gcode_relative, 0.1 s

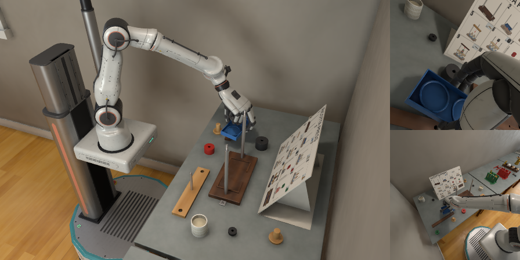R 583 237 95, -5 2 -100, 98 -20 -5, 75, tips 22 19 177, 34 115 178, 9 115 178, -14 61 79, -31 59 72. Base. Camera 914 -966 1055, -32 71 -62, 92 38 -4

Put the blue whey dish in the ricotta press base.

G91 G1 X-11.9 Y-19.4 Z1.6 A0.2 B0.2 C1.2 S59.9
